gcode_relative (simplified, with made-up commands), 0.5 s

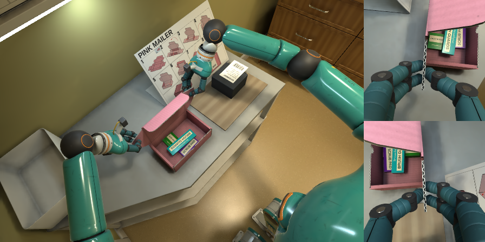R 647 -76 165, 2 50 -86, 100 1 3, 0, tips 0 -7 144, 12 7 146, -12 7 146. L 634 198 167, 7 -48 -87, -99 -11 -2, 0, tips 0 7 145, 12 -7 146, -12 -7 146. Base. Camera 291 210 792, 40 -25 -88, -68 -73 -10

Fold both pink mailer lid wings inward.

T1 G91 G1 X-21.1 Y6.6 Z-0.9 A1.4 B5.3 C-28.6 S0.3
T2 G91 G1 X-19.1 Y-8.6 Z-0.3 A-2.2 B4.3 C28.2 S0.0
